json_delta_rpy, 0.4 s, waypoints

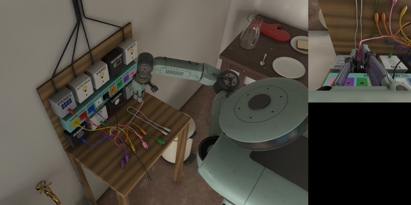R 707 -144 176, 18 0 -98, 0 100 0, 15. Base. Camera 81 568 1250, 39 -51 -77, -80 -60 0

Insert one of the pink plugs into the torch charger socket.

{"arm": {"position": {"x": 58.9, "y": 3.0, "z": -89.6}, "rotation": {"roll": 0.0, "pitch": -0.3, "yaw": -0.2}, "grip": 0.00}, "base": {"forward": 0.1, "left": 0.0, "turn_left": 0.0}}
